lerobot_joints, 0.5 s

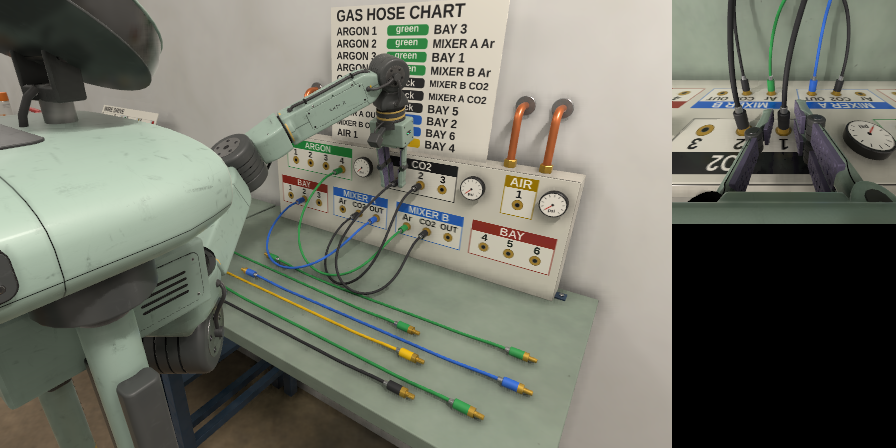R joints -38 112 70 69 -97 -106 -36, 830 0 215, 21 0 -98, -1 100 0, 26. Torso joints 550. Base. Camera -9 -458 519, 73 55 -41, 60 -80 -1
{"j1.pos": -37.6, "j2.pos": 111.9, "j3.pos": 70.3, "j4.pos": 69.2, "j5.pos": -97.3, "j6.pos": -105.8, "j7.pos": -36.5, "grip.pos": 22, "t1.pos": 550.0, "forward.pos": 0.0, "left.pos": 0.0, "turn_left.pos": 0.0}

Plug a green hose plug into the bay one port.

{"j1.pos": -47.4, "j2.pos": 116.4, "j3.pos": 67.1, "j4.pos": 79.6, "j5.pos": -102.9, "j6.pos": -109.3, "j7.pos": -58.7, "grip.pos": 22, "t1.pos": 549.8, "forward.pos": -0.4, "left.pos": 0.0, "turn_left.pos": 0.0}
